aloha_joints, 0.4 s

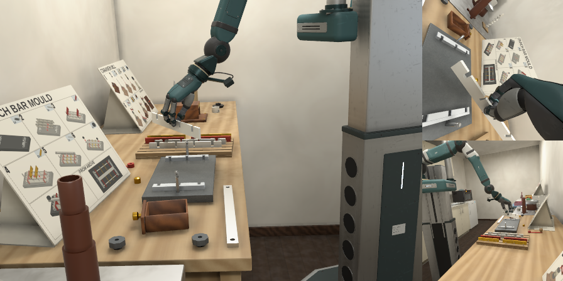R joints -92 63 95 -21 -30, 45 624 144, 30 19 -94, -43 90 4, 0, tips 15 40 124, 20 55 125, 5 55 125. Torso joints 869. Base. Camera -1172 848 412, 93 -25 -26, -27 -96 -5
[-1.603, 1.100, 1.651, -0.372, -0.529, 0.00, 0.015, 0.040, 0.124, 0.020, 0.055, 0.125, 0.005, 0.055, 0.125, 0.869, 0.000, 0.000, 0.000]

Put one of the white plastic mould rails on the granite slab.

[-1.601, 1.100, 1.652, -0.373, -0.531, 0.00, 0.017, 0.060, 0.115, 0.020, 0.041, 0.120, 0.005, 0.048, 0.122, 0.869, -0.103, 0.007, -0.130]
